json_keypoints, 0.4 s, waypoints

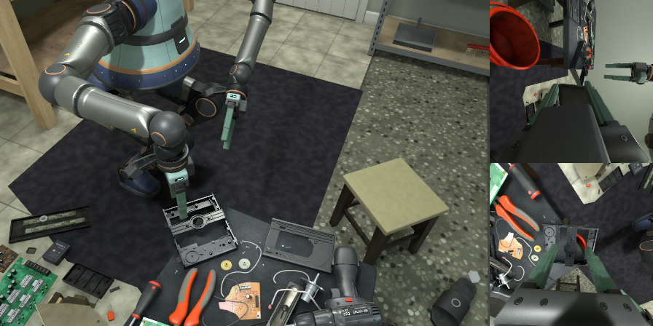R 434 -543 137, 1 0 -100, -73 68 -1, 56. L 417 -253 79, 20 -89 -40, 9 -39 91, 52. Camera 766 -1006 865, -24 64 -73, 92 39 4
{"right": {"points": [432.3, -542.7, 256.6, 461.2, -568.3, 136.8, 405.9, -516.8, 136.4]}, "left": {"points": [393.5, -146.1, 128.1, 420.6, -267.4, 112.4, 414.1, -239.0, 46.5]}}

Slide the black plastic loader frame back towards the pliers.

{"right": {"points": [434.0, -544.3, 270.6, 461.8, -570.3, 150.7, 406.4, -518.8, 150.5]}, "left": {"points": [393.6, -147.0, 127.5, 420.6, -268.3, 111.8, 414.2, -239.8, 45.9]}}
